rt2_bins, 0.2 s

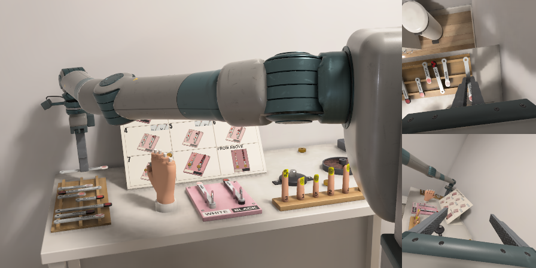R 546 -79 343, 35 94 -7, 87 -29 40, 128. L 562 811 52, 0 -1 -100, 94 33 -1, 11. Camera -738 311 498, 96 11 -26, 10 -99 -4

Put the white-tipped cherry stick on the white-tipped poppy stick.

0 128 128 128 128 128 128 0 128 127 132 128 128 128 255
